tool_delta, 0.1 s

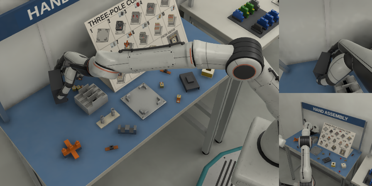R -304 1024 847, -58 80 -16, -27 0 96, 61, tips 21 10 177, 22 121 178, 9 63 90, -14 60 80, -31 59 73. Base. Camera 1115, 0 79 62, 100 0 0

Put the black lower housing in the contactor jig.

R515496471500494499485t502530498i502470497m500500500r500500500l501500500 B500500500
